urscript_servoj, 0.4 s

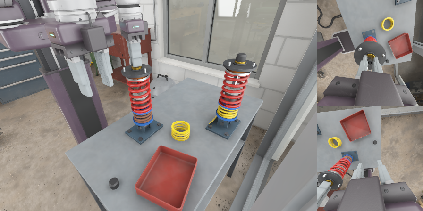R joints -5 41 14 78 0 48 0, 535 -149 330, -1 0 -100, 9 -100 0, 43. L joints -22 29 24 92 0 35 87, 443 38 308, 0 0 -100, 91 -42 0, 18. Torso joints 825. Base. Camera 838 -279 479, -57 59 -57, 74 67 -4
servoj([-0.0855, 0.7072, 0.2513, 1.3533, -0.0026, 0.8375, -0.0060]) # right
rq_move(139) # right
servoj([-0.3765, 0.5068, 0.4237, 1.5975, -0.0011, 0.6123, 1.5189]) # left
rq_move(206) # left
set_torso([0.825])
set_base([0.000, 0.000, 0.0000])

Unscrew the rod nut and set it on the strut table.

servoj([-0.3768, 0.5053, 0.4271, 1.5933, 0.0004, 0.6154, 2.4122]) # left
rq_move(255) # left
